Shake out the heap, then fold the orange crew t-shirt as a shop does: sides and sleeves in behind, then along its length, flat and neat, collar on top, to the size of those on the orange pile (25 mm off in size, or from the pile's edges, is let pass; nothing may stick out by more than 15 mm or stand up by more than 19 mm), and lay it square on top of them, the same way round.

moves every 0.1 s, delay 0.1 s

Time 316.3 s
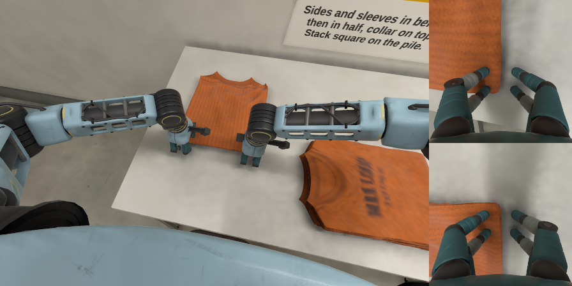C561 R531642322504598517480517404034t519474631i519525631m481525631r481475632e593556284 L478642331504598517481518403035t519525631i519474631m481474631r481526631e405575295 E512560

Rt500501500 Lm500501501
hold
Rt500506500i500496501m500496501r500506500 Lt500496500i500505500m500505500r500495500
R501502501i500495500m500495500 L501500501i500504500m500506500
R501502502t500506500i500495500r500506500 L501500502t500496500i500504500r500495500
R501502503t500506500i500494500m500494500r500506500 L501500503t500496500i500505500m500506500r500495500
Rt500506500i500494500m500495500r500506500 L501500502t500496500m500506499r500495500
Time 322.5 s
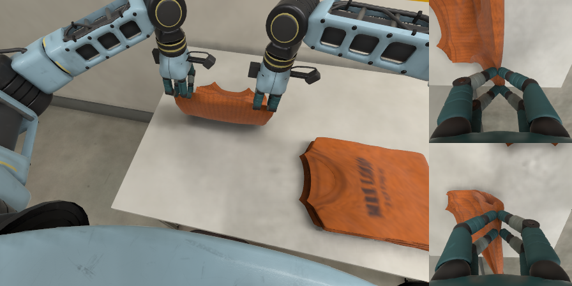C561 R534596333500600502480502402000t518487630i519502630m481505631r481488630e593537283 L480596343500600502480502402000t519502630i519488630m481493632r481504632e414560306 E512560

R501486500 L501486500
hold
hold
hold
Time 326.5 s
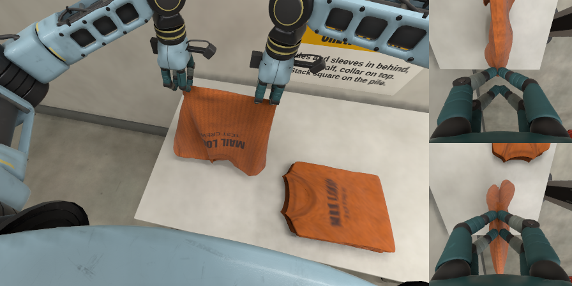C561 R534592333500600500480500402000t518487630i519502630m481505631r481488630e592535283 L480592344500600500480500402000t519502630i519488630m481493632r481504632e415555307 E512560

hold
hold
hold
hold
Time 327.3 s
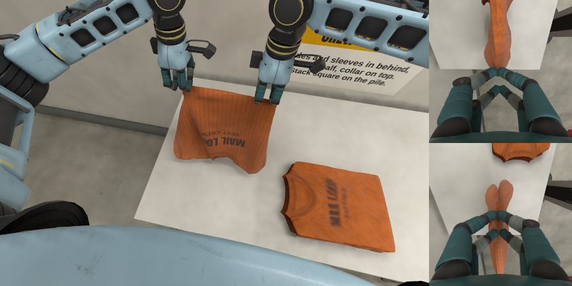C561 R534592333500600500480500402000t518487630i519502630m481505631r481488630e592535283 L480592344499600500480500402000t519502630i519488630m481493632r481504632e415555307 E512560

hold
hold
hold
hold
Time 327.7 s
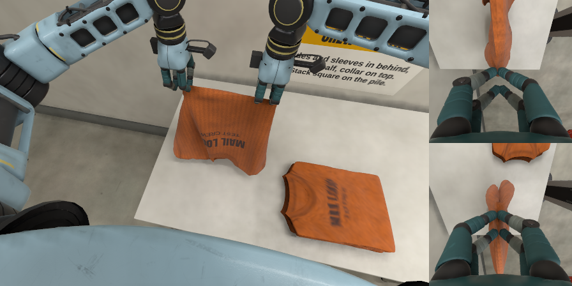C561 R534592333500600500480500402000t518487630i519502630m481505631r481488630e592535283 L480592344499600500480500402000t519502630i519488630m481493632r481504632e415555307 E512560

hold
hold
hold
hold
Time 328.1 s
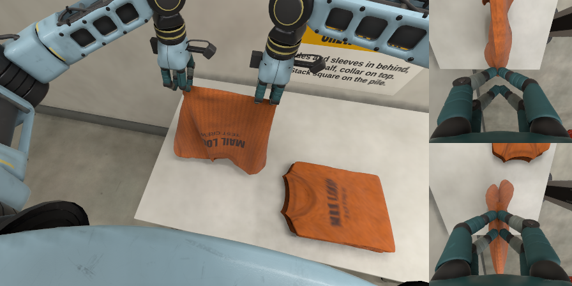C561 R534592333500600500480500402000t518487630i519502630m481505631r481488630e592535283 L480592344499600500480500402000t519502630i519488630m481493632r481504632e415555307 E512560

hold
hold
hold
hold
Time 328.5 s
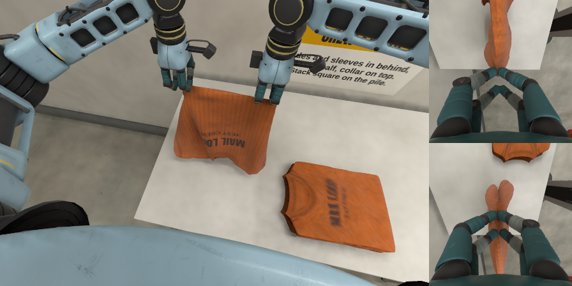C561 R534592333500600500480500402000t518487630i519502630m481505631r481488630e592535283 L480592344499600500480500402000t519502630i519488630m481493632r481504632e415555307 E512560

hold
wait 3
R502499504502500500500 L502499504501500499500
R503499510504500500500 L503499510503500499500
R505499520506500499500 L505498519506500499500
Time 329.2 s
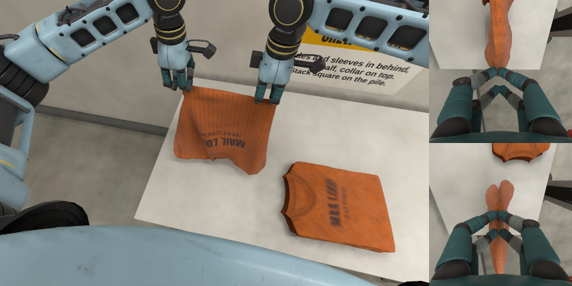C561 R534592333500600500480500402000t518487630i519502630m481505631r481488630e592535283 L480592344500600500480500402000t519502630i519488630m481493632r481504632e416555308 E512560

R506498526508499498500 L507498526508500498500
R507498531510500498500 L508498531510500498500
R508498532511500498500 L508498533510500498500
R508498532511500498500 L508498533511500498500
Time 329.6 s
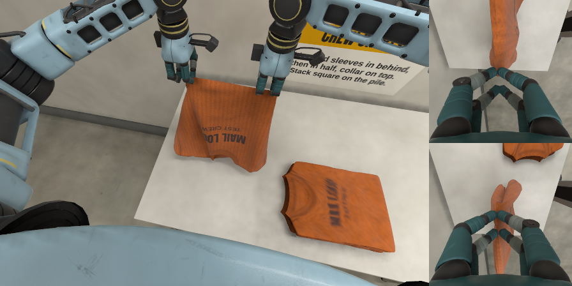C561 R535592341502600508480508402000t518487630i519502630m481505631r481488630e590535284 L482592352501600508480508402000t519502630i519488630m481493632r481504632e418555309 E512560

R508498532511500498500 L508498532511500498500
R508498533511500498500e489500505 L507498532511500497500
R508498533511500498500e488498505 L508498532511500497500
R508498533511500498500e488500505 L508498533511500497500
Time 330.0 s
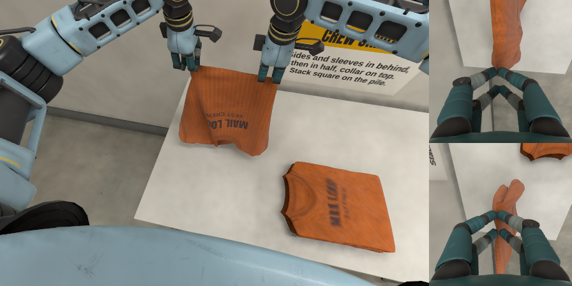C561 R538591353504598519480519404000t519487630i519502630m481505631r481488630e588535285 L485591364503598519480519404000t519502630i519488630m481493632r481504632e422554310 E512560

R508498533511500498500 L508498533511500498500
R508498532511500498500 L508498533511500498500
R509499532511500498500 L508498533511500498500
R508498532511500497500 L508498533511500498500
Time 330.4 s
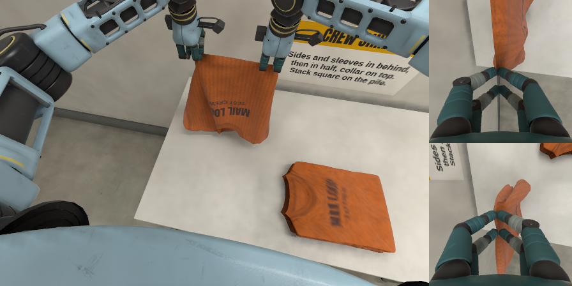C561 R540591365506595530481530407000t519487630i519501630m481505631r481488630e584536287 L487591375506595529481530407000t519502630i519488630m481493632r481504632e426554311 E512560

R508498533511500497500 L508498532511500497500
R508498533511500498500 L508498532511500497500
R508498532511500498500 L507498531511500497500
R507498527510500498500 L506498527510500498500
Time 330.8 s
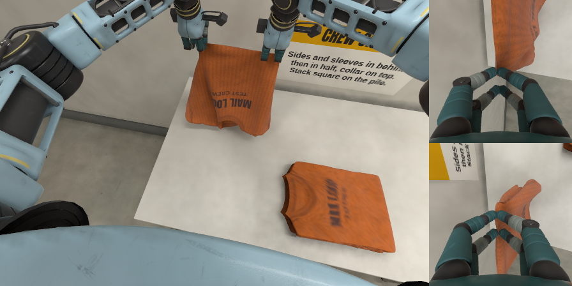C561 R543591376508591540482541411000t519487630i519501630m481505630r481488631e579537289 L490590387508591540482541410000t519502630i519488630m481493632r481504632e430554313 E512560

R505498521508499498500 L505499521508500499500
R504499512506500499500 L503499512
R502499504
R501499499502500500500
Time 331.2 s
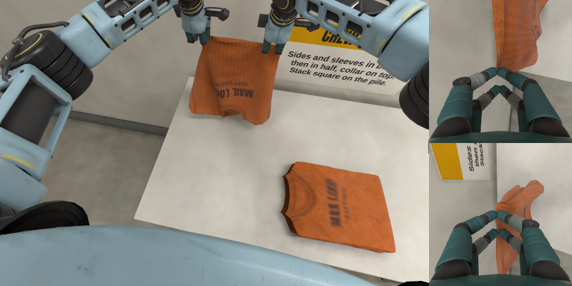C561 R545590385510587548483549414000t519487630i519501630m481505630r481488631e575539290 L491590395510587547482548414000t519502630i519488630m481493632r481504632e434554313 E512560

hold
hold
hold
hold
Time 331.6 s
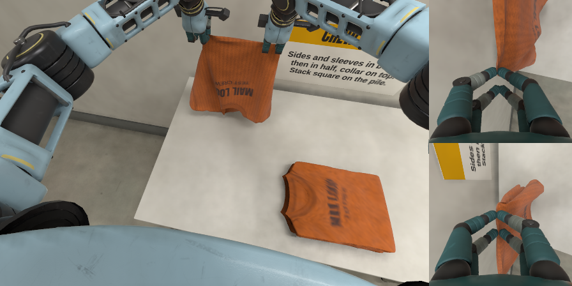C561 R545590385510586549483550415000t519487630i519501630m481505630r481488631e576539290 L492590396510587548482549415000t519502630i519488630m481493632r481504632e434554313 E512560

hold
R500498497 Le501496500
L501498497
hold
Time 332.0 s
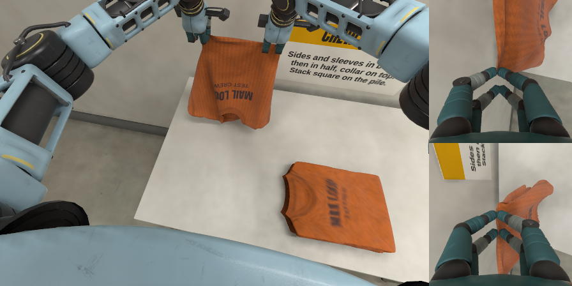C561 R545590385510586549483550415000t519487630i519501630m481505630r481488631e576539290 L492590396510587548482549415000t519502630i519488630m481493632r481504632e434554313 E512560

hold
L500499498
hold
hold
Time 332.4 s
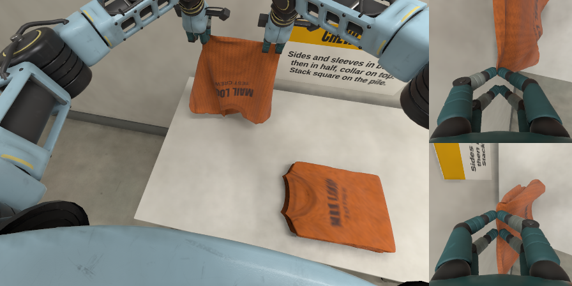C561 R545590385510586549483550415000t519487630i519501630m481505630r481488631e576539290 L492590396510587548483549415000t519502630i519488630m481493632r481504632e434553313 E512560

hold
hold
B502500500
B508500500
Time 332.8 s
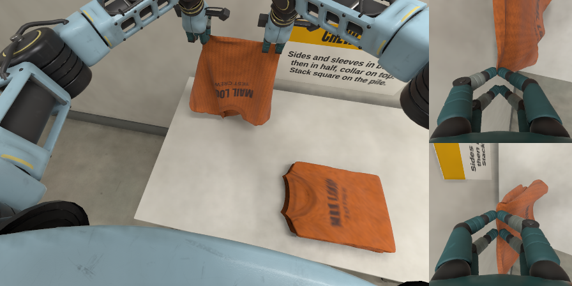C561 R545590385510586549483550415000t519487630i519501630m481505630r481488631e576539290 L492590396510587548483549415000t519502630i519488630m481493632r481504632e434553313 E512560

B516500500
B525500500
B533500500
B540501500
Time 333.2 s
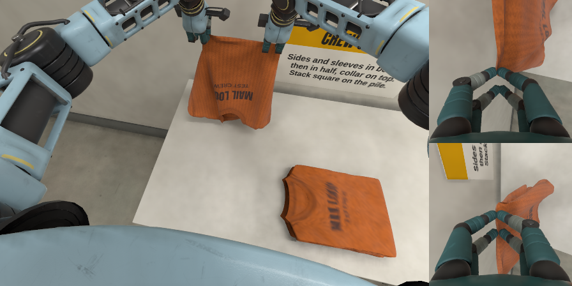C561 R545590386510586550483550415000t519487630i519501630m481505630r481488631e576540292 L492590397510587549482550415000t519502630i519488630m481493632r481504632e435553315 E512560

B544501500
B547500500
B547500500
B547500500
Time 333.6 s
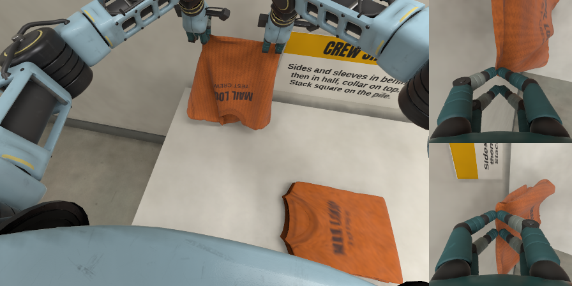C561 R545590385510587549483550415000t519487630i519501630m481505630r481488631e576539289 L492590396510587548483549415000t519502630i519488630m481493632r481504632e434553313 E512560

B544501500
B540500500
B534500500
B527500500
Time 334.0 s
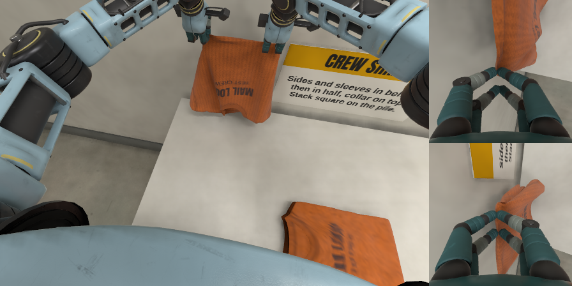C561 R545590385510587549483550415000t519487630i519501630m481505630r481488631e576539289 L491590395510587548483549415000t519502630i519488630m481493632r481504632e433553313 E512560

B519501500
B510500500
hold
hold
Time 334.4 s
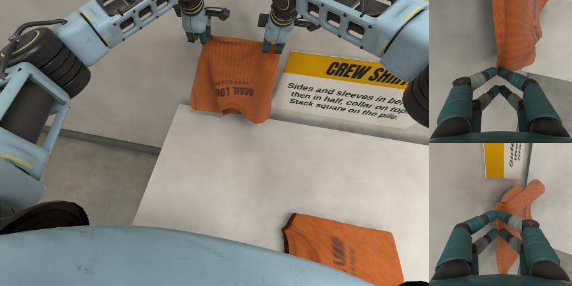C561 R545590384510587549483550415000t519487630i519501630m481505630r481488631e576539288 L491590395510587548482549415000t519502630i519488630m481493632r481504632e433553312 E512560

hold
hold
hold
hold
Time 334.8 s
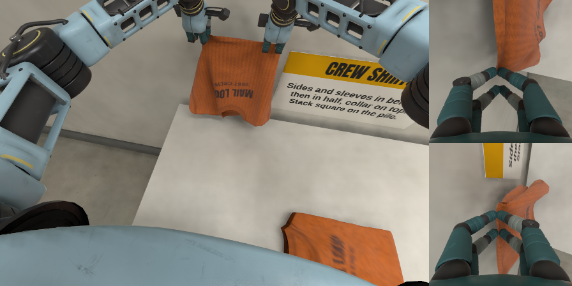C561 R545590385510586549483550415000t519487630i519501630m481505630r481488631e576539290 L492590396510587549483550415000t519502630i519488630m481493632r481504632e434553314 E512560

hold
hold
hold
hold
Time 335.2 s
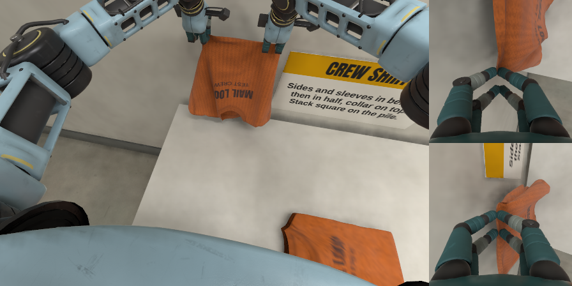C561 R545590385510587549483550415000t519487630i519501630m481505630r481488631e576539289 L492590396510587548483549415000t519502630i519488630m481493632r481504632e434553313 E512560

hold
hold
hold
hold
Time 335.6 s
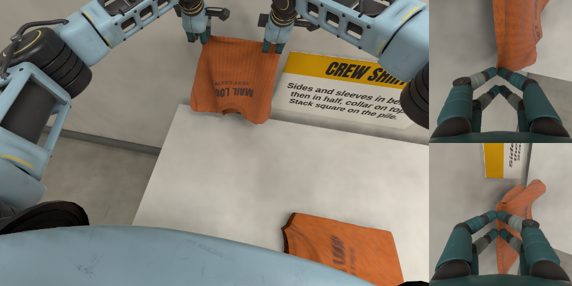C561 R545590385510586549483550415000t519487630i519501630m481505630r481488631e576539290 L492590396510587548482549415000t519502630i519488630m481493632r481504632e434553313 E512560

hold
hold
hold
hold
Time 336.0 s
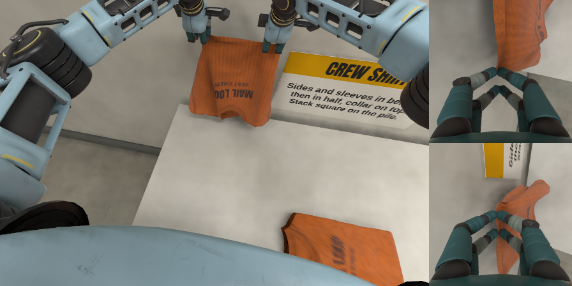C561 R545590385510586549483550415000t519487630i519501630m481505630r481488631e576539290 L492590396510587548483549415000t519502630i519488630m481493632r481504632e434553313 E512560

hold
hold
hold
hold
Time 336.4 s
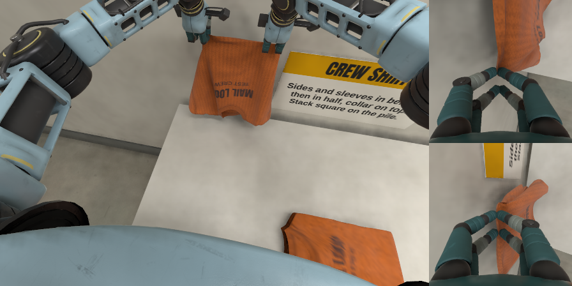C561 R545590385510586549483550415000t519487630i519501630m481505630r481488631e576539289 L492590396510587548482549415000t519502630i519488630m481493632r481504632e434553313 E512560

hold
hold
hold
L500499498
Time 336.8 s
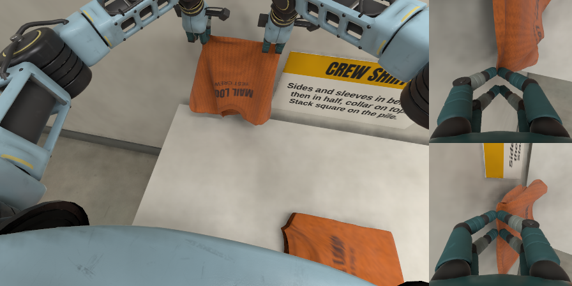C561 R545590385510586549483550415000t519487630i519501630m481505630r481488631e576539290 L492590396510587548482549415000t519502630i519488630m481493632r481504632e434553313 E512560

hold
hold
hold
hold
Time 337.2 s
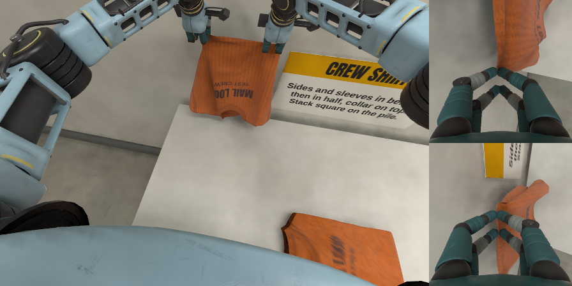C561 R545590385510586549483550415000t519487630i519501630m481505630r481488631e576539290 L492590396510587548483549415000t519502630i519488630m481493632r481504632e434553313 E512560

hold
hold
hold
hold
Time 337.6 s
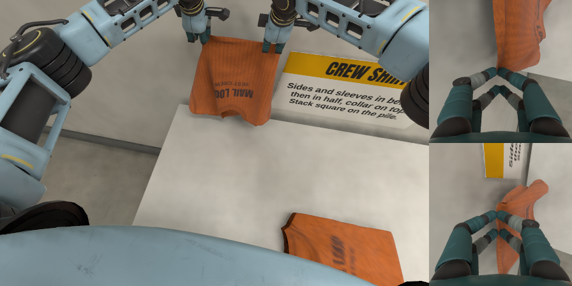C561 R545590385510586549483550415000t519487630i519501630m481505630r481488631e576539290 L491590396510587548483549415000t519502630i519488630m481493632r481504632e434553313 E512560

hold
hold
hold
hold
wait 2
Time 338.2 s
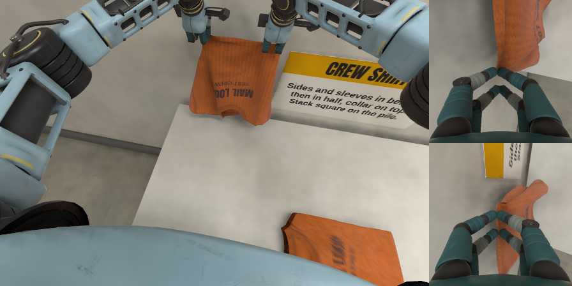C561 R545590385510586549483550415000t519487630i519501630m481505630r481488631e576539290 L491590396510587548482549415000t519502630i519488630m481493632r481504632e434553313 E512560

hold
hold
hold
R500505496 L500505497
R500512495 L500511495
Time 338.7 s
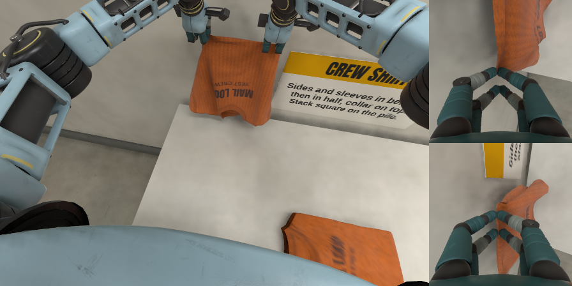C561 R545590385510586549483550415000t519487630i519501630m481505630r481488631e576539290 L492590396510587548482549415000t519502630i519488630m481493632r481504632e434553313 E512560

R500521492 L499520492
R499526488 L498526489
R498529484500501500500 L497528485
R497528480 L496528481
